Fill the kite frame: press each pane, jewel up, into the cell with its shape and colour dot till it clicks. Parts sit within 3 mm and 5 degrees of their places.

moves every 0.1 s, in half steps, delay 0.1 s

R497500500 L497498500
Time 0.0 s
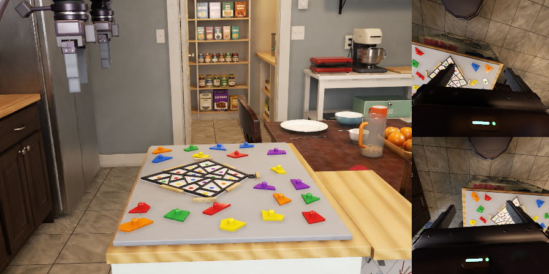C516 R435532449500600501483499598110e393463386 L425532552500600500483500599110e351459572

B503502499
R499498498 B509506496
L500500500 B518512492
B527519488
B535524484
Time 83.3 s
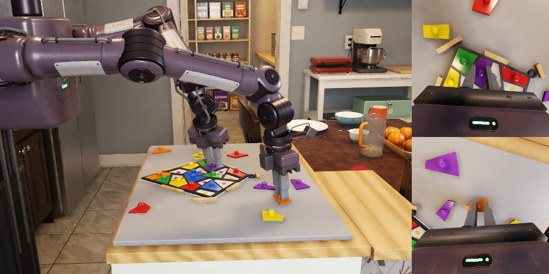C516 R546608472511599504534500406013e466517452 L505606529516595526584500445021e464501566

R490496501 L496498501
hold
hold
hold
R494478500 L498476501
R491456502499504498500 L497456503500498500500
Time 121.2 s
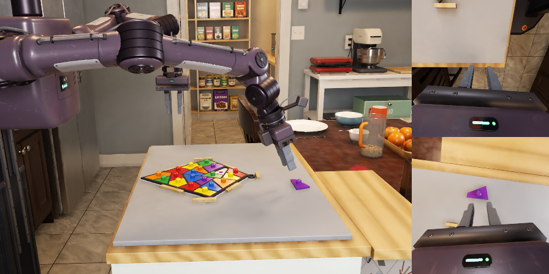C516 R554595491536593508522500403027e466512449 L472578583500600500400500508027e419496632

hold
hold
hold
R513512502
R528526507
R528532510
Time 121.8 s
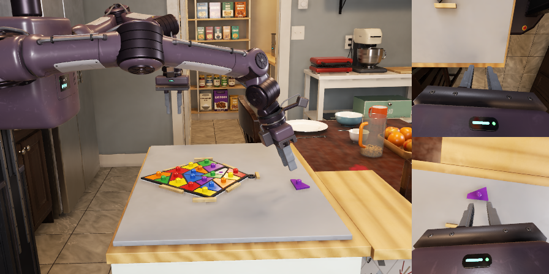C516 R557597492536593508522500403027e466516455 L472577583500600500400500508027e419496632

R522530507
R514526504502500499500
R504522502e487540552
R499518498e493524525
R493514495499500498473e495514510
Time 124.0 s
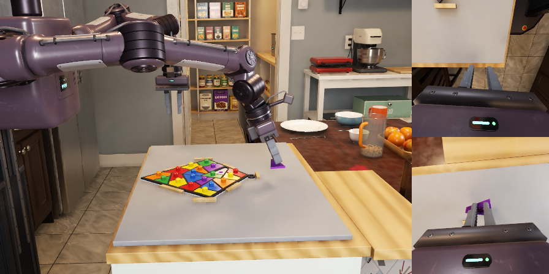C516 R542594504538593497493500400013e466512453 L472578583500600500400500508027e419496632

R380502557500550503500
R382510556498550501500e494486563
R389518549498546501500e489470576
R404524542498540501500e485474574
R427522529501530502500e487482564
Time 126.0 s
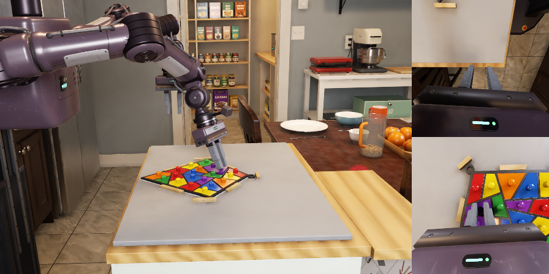C516 R511606519531593479445500417013e464509472 L472578583500600500400500508027e419496632

R497518497
R497522497500498500510
R497510497500498503508
R496496498
R496494498
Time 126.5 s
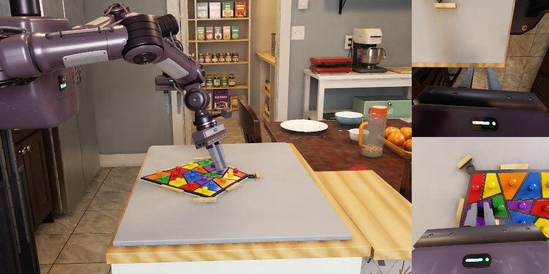C516 R511607519531593479445500416023e464510472 L472578583500600500400500508027e419496632

hold
hold
hold
hold
R500498497
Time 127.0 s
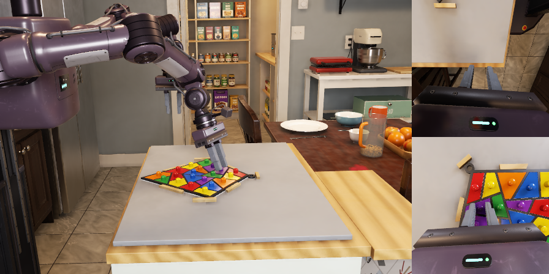C516 R510606519531593480445500416021e464509472 L472577583500600500400500508027e419496632

hold
hold
hold
R496476498
R495452494
R484440466503500503500e495438464
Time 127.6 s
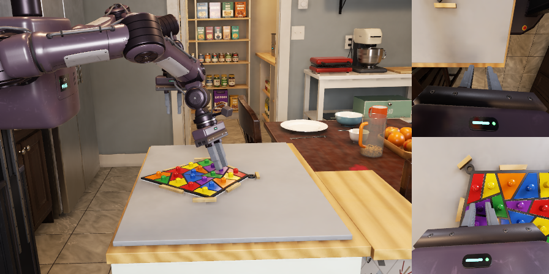C516 R510603519531593480445500416021e464506471 L472578583500600500400500508027e419496632

R468438433505500506506e491414436
R457444405506502510500e489426403
R449454393509502513500e486450384
R447460385509500513500
R443462377508500515500
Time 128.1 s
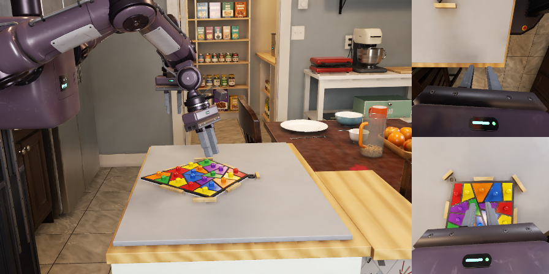C516 R501588498524596485445501416027e459488442 L472578583500600500400500508027e419496632

R437466374509500516500
R436468373509500516500
R439472373509500516500e422500374
R440478374509500516500e412510385
R442484383508500515500e413522401
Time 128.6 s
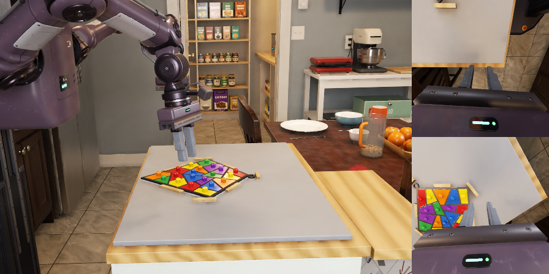C516 R485579464511599494445501416027e439487405 L472578583500600500400500508027e419496632

R448490392508500515500e416532417
R454496405506500513500e428536436
R461500422504502510500e441532454
R477500456502502506500
R491500487
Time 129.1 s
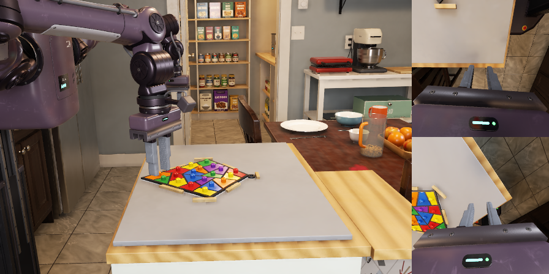C516 R473577439500600500445501417027e420496388 L472578582500600500400500508027e419496632

hold
hold
R497498500
hold
hold
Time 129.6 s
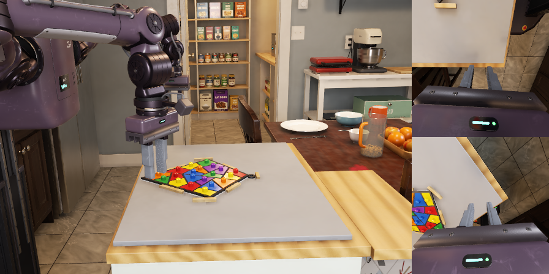C516 R473577438500600500445500417027e420496388 L472578583500600500400500508027e419496632

hold
hold
hold
hold
hold
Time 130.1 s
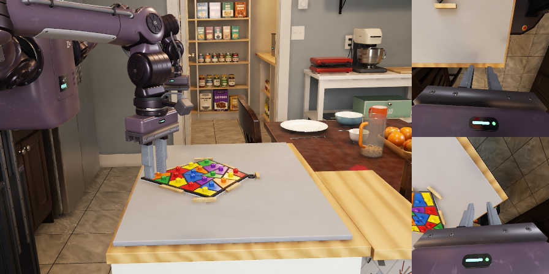C516 R473577438500600500445500417027e420496388 L472578583500600500400500508027e419496632

hold
hold
hold
hold
hold
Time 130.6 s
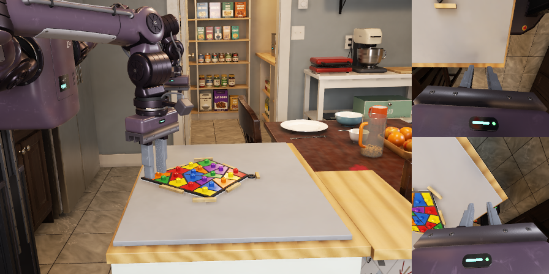C516 R473577438500600500445500417027e420496388 L472578582500600500400500508027e419496632

done
